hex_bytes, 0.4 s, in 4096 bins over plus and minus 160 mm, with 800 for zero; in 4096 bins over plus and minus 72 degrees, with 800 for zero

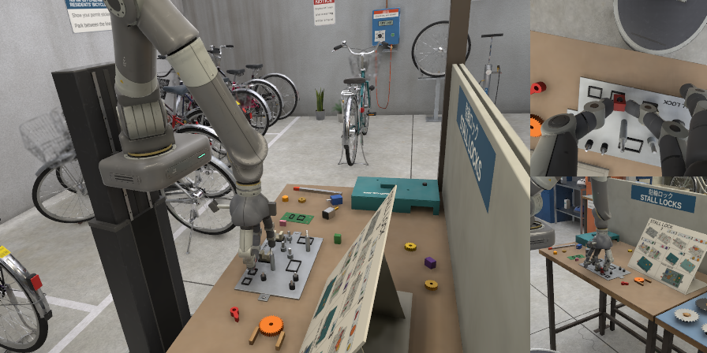R -88 552 819, -6 99 -8, 21 10 97, 14, tips 0 -19 175, 30 95 176, 0 18 178, -30 95 176. Base. Camera 599, -4 38 93, 99 10 0

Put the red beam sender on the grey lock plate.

7FA7CE7FA82F812887FF0800800800800800800800800800800800800800800800
